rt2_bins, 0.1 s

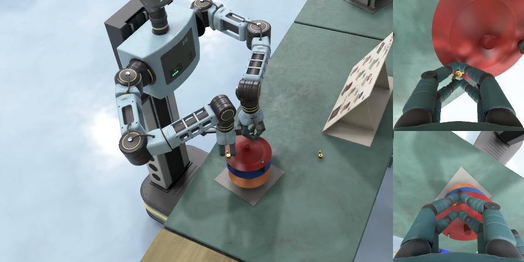R 448 -198 986, 0 0 -100, -55 84 0, 0, tips 18 -5 130, 19 9 130, -19 6 129, -19 -9 129. L 473 -75 972, 0 0 -100, -63 -77 0, 0, tips 19 5 131, 19 -6 132, -19 -4 130, -19 8 131. Base. Camera 1097 -1035 2292, -46 49 -74, 81 57 -13

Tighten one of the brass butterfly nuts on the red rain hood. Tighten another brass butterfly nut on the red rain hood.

0 128 128 128 128 128 171 255 128 127 129 128 129 129 128 129 129 128 127 129 128 128 128 128 128 128 255 128 128 128 128 127 128 128 126 129 128 129 128 128 128 128
